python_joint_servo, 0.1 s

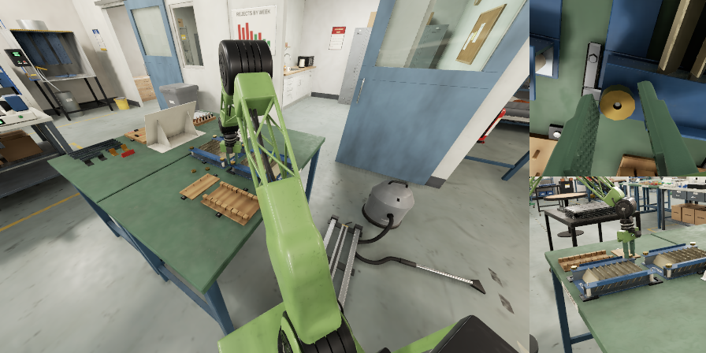R joints 5 40 93 0 47 26, 903 -67 54, 1 0 -100, -51 -86 -1, 36. Torso joints 542. Base. Camera 18 156 628, 72 -35 -60, -44 -90 0
arm.servo_j([0.081, 0.691, 1.628, 0.007, 0.818, 0.455])
arm.gripper.move(0.036)
torso.move(0.542)
base.move(0.000, 0.000, 0.000)

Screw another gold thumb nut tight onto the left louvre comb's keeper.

arm.servo_j([0.079, 0.692, 1.625, -0.003, 0.823, 0.114])
